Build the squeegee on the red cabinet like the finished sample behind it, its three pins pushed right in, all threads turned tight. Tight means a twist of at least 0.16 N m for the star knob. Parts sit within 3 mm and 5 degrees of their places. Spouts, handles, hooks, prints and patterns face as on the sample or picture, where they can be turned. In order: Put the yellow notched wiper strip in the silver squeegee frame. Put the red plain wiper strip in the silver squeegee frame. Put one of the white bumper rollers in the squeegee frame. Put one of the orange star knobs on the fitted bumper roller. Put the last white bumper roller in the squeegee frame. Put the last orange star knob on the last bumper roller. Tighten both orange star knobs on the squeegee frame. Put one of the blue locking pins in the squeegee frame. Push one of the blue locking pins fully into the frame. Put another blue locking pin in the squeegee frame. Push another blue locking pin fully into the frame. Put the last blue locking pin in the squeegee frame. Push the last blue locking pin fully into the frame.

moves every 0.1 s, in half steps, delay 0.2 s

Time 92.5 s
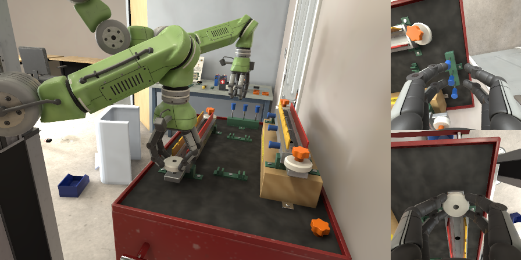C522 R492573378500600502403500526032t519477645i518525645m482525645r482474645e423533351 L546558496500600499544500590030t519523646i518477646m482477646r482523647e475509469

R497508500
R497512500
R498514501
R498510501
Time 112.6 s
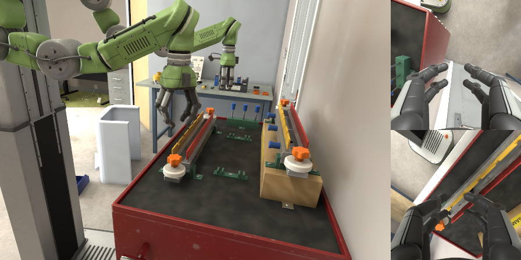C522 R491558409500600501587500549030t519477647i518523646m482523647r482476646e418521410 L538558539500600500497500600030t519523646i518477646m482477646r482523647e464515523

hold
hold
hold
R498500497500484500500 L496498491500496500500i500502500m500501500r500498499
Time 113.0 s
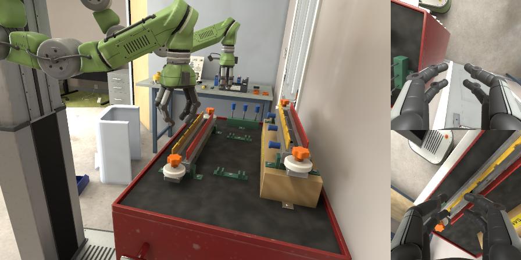C522 R491557411500600500587500550030t519477647i518523646m482523647r482476646e418521410 L537558541500600500497500600030t519523646i518477646m482477646r482523647e464515523

R497498500500464500500 L492498486500490500500t500495499i500508498m500508498r500491498
R496498501500434500500 L487500475500482500500t500499500i500503499m500502499r500497499
R497498500500412500500e501498502 L484500464500476500500t500494498i500509497m500509497r500490497
R497500500500400500500e504504499 L481498452500468500500t500502501i500496501m500497501r500504501
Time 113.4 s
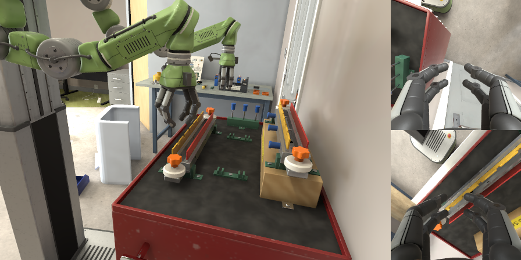C522 R491558410500600500581500559030t519477647i518523646m482523647r482476646e418520410 L537558539500600500494500600027t519522646i518479646m482478646r482521646e464515522

R498498497500398500500e504506499 L480500445500464500500e494508485
R498498497502396499500 L480500441500462500500i500494502m500495502e482508471
R498500497502396499500e502504499 L480502441500462500500e482506471
R497500500500396500500e504510499 L478502442500462500500e480504472
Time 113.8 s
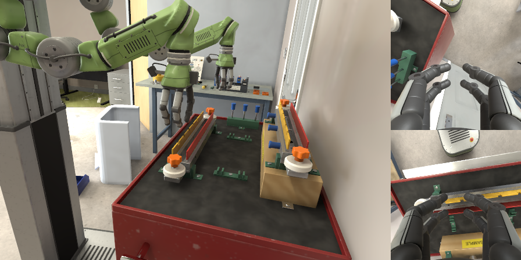C522 R491557410500600500527500596030t519477647i518523646m482523647r482477646e418520410 L534558531500600500473500596024t519521646i518481646m482480645r482519646e461518518

R496500501499396498500 L478502445500462500500
R498496501499396498500e503498500 L478500445500462500500
R497500500500396500500 L479502444500462500500
R497498500500396500500e504498499 L479502444500462500500
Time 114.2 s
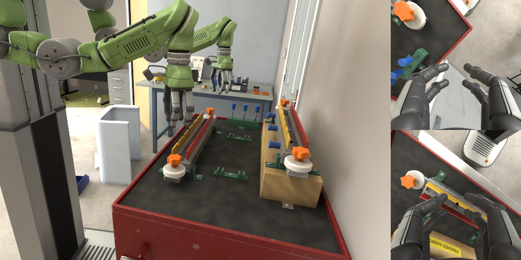C522 R491557410500600500455500589030t519477647i518523646m482523647r482477646e418520410 L530559519501600500448500585028t519522647i518478646m482478646r482522646e456520513

R497498500500396500500e503502500 L479500444498462501500
R497498500500396500500 L478502442498462501500
R497498500500396500500 L479500444500462500500
R497500500500396500500 L478502445500462500500
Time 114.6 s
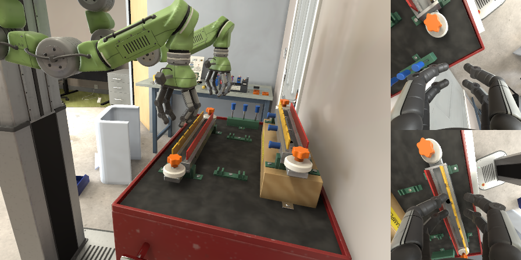C522 R491558410500600500407500536030t519477647i518523646m482523647r482477646e418520410 L526560507500600500427500568028t519522647i518478646m482478646r482522646e453523508

R497500500500402497500 L479502444500462500500
R497498500500422497500 L480504445498462501500
R499498498500446500500t500501500i500499500m500499500r500501500 L479508446498462501500
R499502491500468500500t500504499i500495499m500495499r500504499 L482510451500464500500
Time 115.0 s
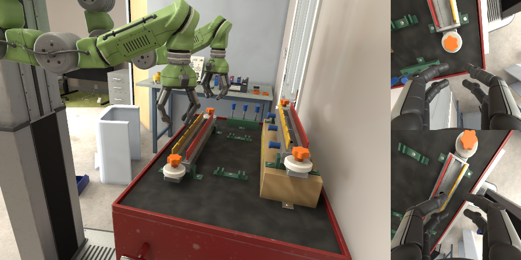C522 R491557410500600500409500458030t519477647i518523646m482523647r482477646e417517410 L522560494500600501409500542028t519522647i518478646m482478646r482522646e450526502

R498504477500482500500t500501500i500499500m500499500r500501500 L485512459500470500500
R499508454500484500500 L489508471500480500500
R501510433500478500500 L492504481500488500500
R501514416500470500500t500499500 L494502492500494500500
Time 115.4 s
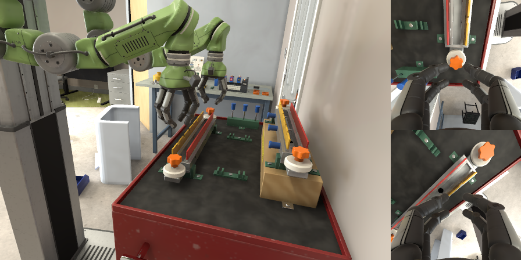C522 R491558408500600500420500440025t519480646i518521646m482521646r482479646e417517410 L519562485500600501402500522028t519522647i518478646m482478646r482522646e449527499

R501514406499466498500
R501514408499468498500e520528473 Le486464505
R500512421499472498500
R501510443500480500500
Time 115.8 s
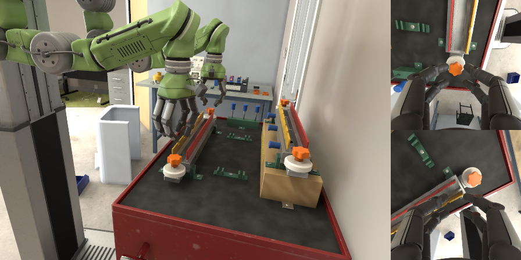C522 R492561391500600501433500425028t519478647i518522646m482522646r482478646e418517405 L518563483500600501401500516028t519522647i518478646m482478646r482522646e448528498

R500506466500488500500
R497502485499494498500
hold
hold
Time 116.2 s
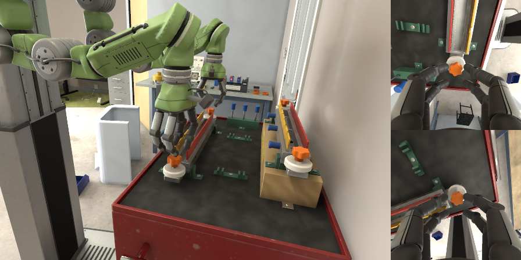C522 R492563379500600501445501416028t519478647i518522646m482522646r482478646e421520401 L518563483500600501401500516028t519522647i518478646m482478646r482522646e448528498

hold
hold
R500498500
hold
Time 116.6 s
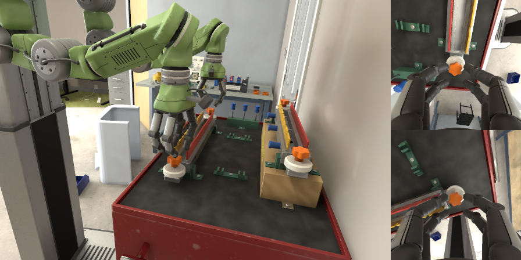C522 R492563378501600501446501416028t519478647i518522646m482522646r482478646e421520401 L518563483500600501401500516028t519522647i518478646m482478646r482522646e448528498

hold
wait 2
R498498504 L497498502
Le486464505
hold
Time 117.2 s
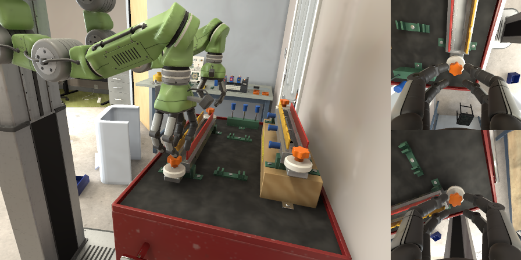C522 R492563378501600501446501416028t519478647i518522646m482522646r482478646e421520401 L518563483500600501401500516028t519522647i518478646m482478646r482522646e448528498

L497500502
hold
hold
R497500502500504500500 L498500501500502500500
R497502502498508501500 L498502501499506498500
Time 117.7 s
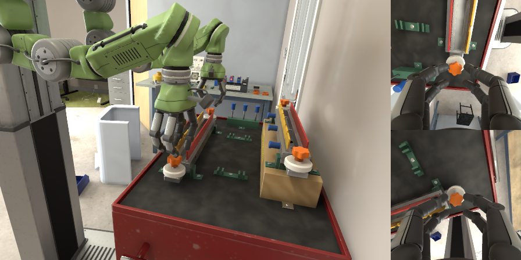C522 R492563378500600501446501416028t519478647i518522646m482522646r482478646e421520401 L518563483500600501401500516028t519522647i518478646m482478646r482522646e448528499

R497504502498514501500e503504500 L498506501497514500500e497496502
R498504501500520500500 L498512501498518501500
R497508502500524500500 L498518501500518500500
R496512501500526500500 L497522500499516498500
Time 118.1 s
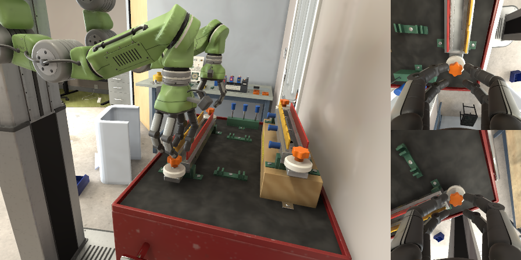C522 R492564378500600500440500420028t519478647i518522646m482522646r482478646e421521401 L518564483500600500403500523028t519522647i518478646m482478646r482522646e447528499

R496514501500522500500 L497522500
R497518500500516500500 L498520501500504500500
R498520501498510501500 L498512501
R498518501 L498504501t500497500i500502500m500502500r500498500
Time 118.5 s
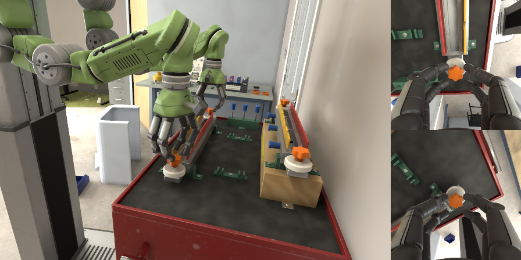C522 R492567378500600500427500432028t519478647i518522646m482522646r482478646e421524401 L518569483500600500405500531028t519522647i518478646m482478646r482522646e447531499

R498512501 L498500501t500495500i500504500m500504500r500496500
Rt500503500i500498500m500498500r500502500 L497502502i500504500r500496500
Rt500505500i500496500m500495500r500507500 Lt500495500i500505500m500504500r500496500
R497500502t500505500r500506500 Lt500495500i500504500m500504500r500496500
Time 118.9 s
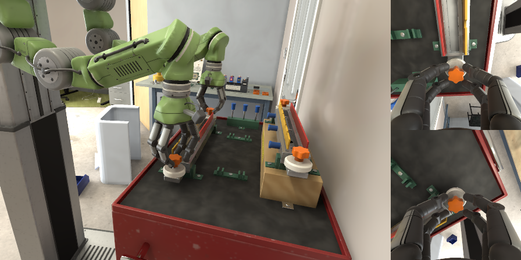C522 R492570378499600500426499433027t519479647i518522646m482522646r482478646e421526402 L519570483500600500405500532021t519518647i518481646m482481646r482519646e447532499

R498502501t500505500i500496500m500495500 L497500500i500505500m500504500r500496500
R498502501t500505500i500496500m500495500r500504500 Lt500499499i500503499m500502499r500498499
Rt499500500i500496500 L498500501t500496498i500507497m500506498r500494498
Rt500501500i500499500m500499500r500500501 Lt500495498i500508497m500507498r500493498
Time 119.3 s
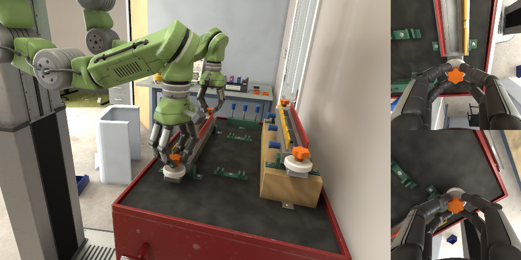C522 R492571379499600500426499433017t519484647i518518646m482517646r482484646e421526402 L518571483500600500405500532013t519514647i518485647m482485646r482515646e446532499

Rt500504498i500495498m500495498r500504498
Rt500506498i500494498m500494498r500505498 Lt500495499i500507498r500495499
R497498502500504500500m500495498 L497498502500502500500t500494498i500509497m500507497r500493497
R497498502500516500500t500506498i500494498m500495498r500505498 L497498502500516500500i500510497r500493497
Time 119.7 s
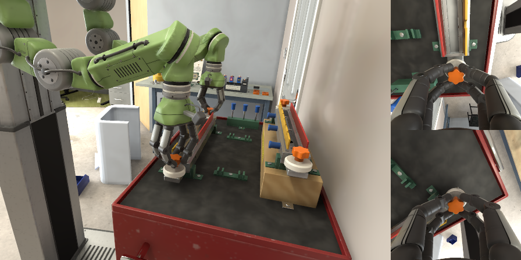C522 R492571378499600500426499433012t519486646i518515646m482513646r482487646e421526402 L518571483500600500405500532008t519512646i518487645m482489645r482511645e446532499

R497498502500536500500t500507498i500493497m500494498r500506498 L497498502500536500500i500508497r500494497
R497498502499566498500t500507497i500491496m500492497r500507497 L497498502499566498500t499497499i500507498m500504499r500496499
R497498502499592498500i500492497m500493497r500506498 L497498502499594498500i500505498m500503499r500497499
R496498501500604500500r500505498 L497498502500608500500t499498499m500502499r500498499
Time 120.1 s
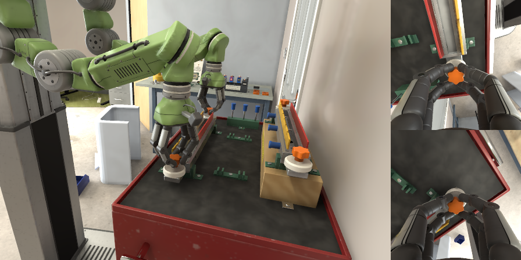C522 R492571378499600500415499447009t519488646i518513645m482510645r482490645e421526402 L518571483500600500412500547006t519511645i518488646m482490645r482510645e446531499

R497498502500608500500r500506498 L497498502500610500500
R497498502500608500500t499508497i500491497m500493497r500508497 L497498502500610500500
R497496502499608498500i500490496m500491496r500509496 L497498502499612498500
R496496501500608500500 L497498502499612498500t500496498i500507497m500505498r500495498
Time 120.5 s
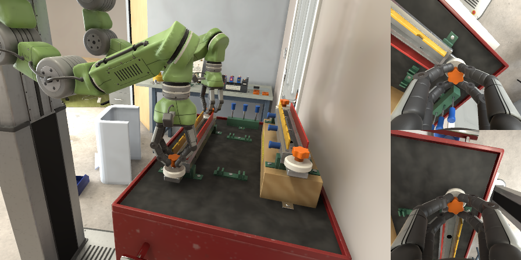C522 R492571378500600500404500527007t519488646i518512645m482509645r482490645e422531401 L518571483500600499477500597007t519511645i518488646m482489645r482511645e445528499

R496498501498608501500t500509497m500491497 L497498502500610500500i500508497m500506498
R497498502498608501500t500508497i500492497m500493497r500508497 L497496502502610499500r500494498
R496498501500608500500i500493497 L497496502500612497500t499495498i500509496m500507497r500493497
R496498501500608500500t499506497i500495498m500495498r500506498 L495496503499612498500
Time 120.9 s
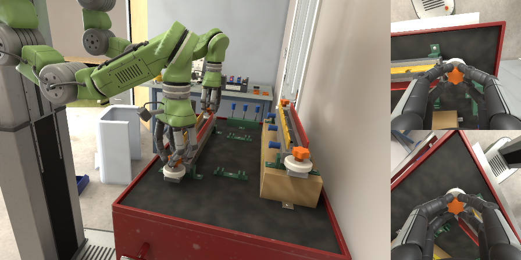C522 R492571378499600500441500581006t519489646i518511645m482509645r482490645e423534401 L519571483499600500544501590006t519510645i518488646m482489645r482510645e445525500

R496498501500608500500t499505498i500496499m500497499r500504499 L495496503500610500500
R494496502498608501500t499504498i500497499m500497499r500503499 L497496502500610500500
R494496502500610500500t499503499m500497499r500502499 L497496502499610498500
R495498503500610500500i500497499m500497499r500502499 L496496505499610498500
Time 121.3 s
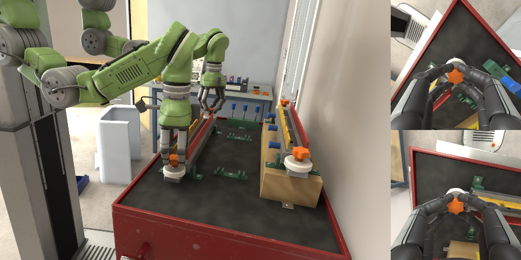C522 R492571378500600500513500599007t519489646i518512645m482510645r482490645e423536401 L519571483500600500595500532006t519510645i518489645m482490645r482510645e444522500

R495498503500608500500t500503499m500498499r500501500 L495496503499610498500
R495498503498608501500t500503499i500498499 L498496504500612497500
R495498503498608501500t500502499 L498496504499612498500
R495498503499608498500i500498499m500498500r501500500 L498496504500610500500
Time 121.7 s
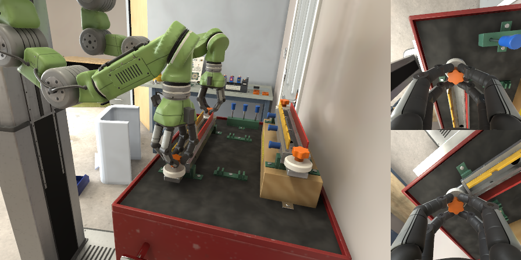C522 R492571378499600500579500561007t519489646i518512645m482511645r482490645e423536401 L518571483500600499590500456005t519510645i518489645m482490645r482510645e443519500

R495498503499608498500i500498499m500499500r500499500 L498496504500610500500
R497498502500608500500i500499500 L498496504499612498500
R497498502500608500500i500498499m500498499 L498496504499612498500
R497498502500608500500m500496499r500501500 L498496504499610498500e503496500
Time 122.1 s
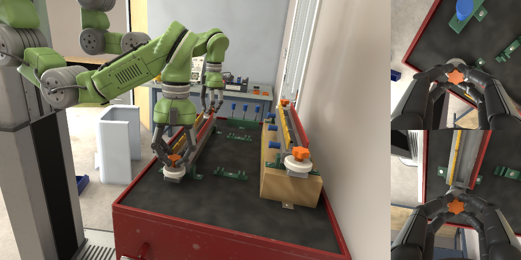C522 R492571378500600500599500489008t519489646i518513645m482512646r482490645e423536401 L518571483500600500532500405005t519510645i518489645m482490645r482510645e443515500

R497498502500604500500i500497499m500497499 L497496502502606499500i500508497
R497498502500582500500t500501500i500499500m500499500r500501500 L497496502502584499500t500499499i500504499m500502499r500497499
R497498502499556498500t500499500i500501500m500501500r500499500 L498496504500556500500t500505501i500496501m500495501r500505501e504502499
R497498502499528498500i500502500m500502500r500498500 L498496504500528500500t500510501i500491501m500490502r500510502
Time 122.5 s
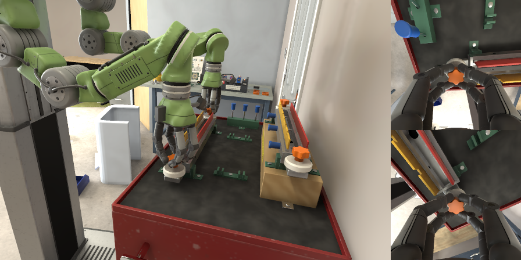C522 R492571378499600500566501425008t519489646i518513645m482511646r482489645e424536401 L518571483500600500458500409006t519510645i518489645m482490644r482510645e443514500

Rt500498500i500503500m500503500r500497500 Lt499510501i500490501m500489502r500510502
Rt500497500i500503500m500503500r500496500 Lt499508501i500492501r500508501
R498498501500500500500t500493500i500507500m500507500r500493500 Li500497500r500503500
Rt500493500i500509501m500508501r500493501 Lt500501500i500499500m500499500
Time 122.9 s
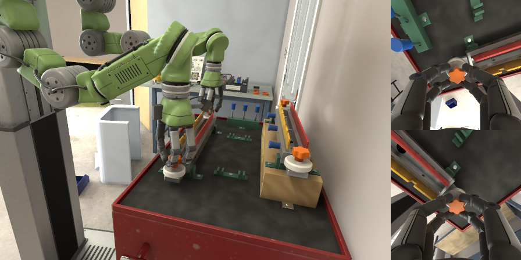C522 R492571379500600500552500415011t519487646i518515645m482513646r482488645e423536401 L518571483500600500442500418024t519520646i518481646m482481646r482519647e443514500

Ri500509501m500507501 Lt500499500
Ri500503501m500503501r500497501
Ri500499500
R497498502500492500500i500497500r500499500 L497498500499492498500
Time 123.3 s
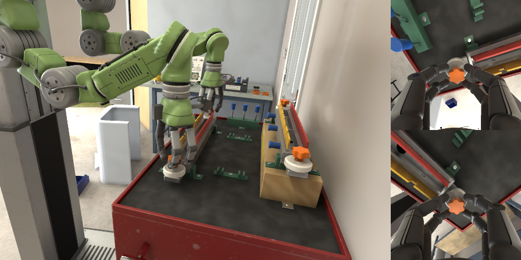C522 R492571378500600500552500414028t519480646i518524646m482521646r482481646e424536401 L518571483500600500443500418027t518522647i518479646m482479646r482521646e443514500

R497498502500476500500r500499500 L497498500499476498500
R497498500500448500500t499499501 L497498502498448501500
R497498500500414500500 L498498501498414501500
R498498501500392500500 L498498501500392500500
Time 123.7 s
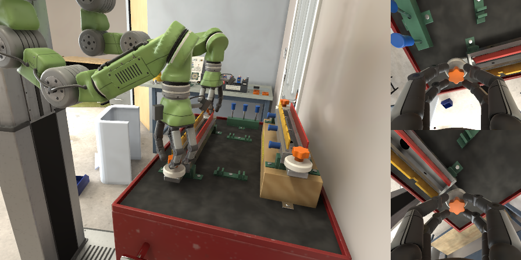C522 R492571378500600500566500425025t519480646i518521646m482521647r482480646e423535401 L518571483500600500458500409026t518521647i518479646m482479646r482521646e443515500

R498498501500384500500 L498500501501384502500
R498498501500382500500 L497500502500382500500
R498498501501382502500 L498498501500382500500
R498498501501382502500 L497500500500382500500
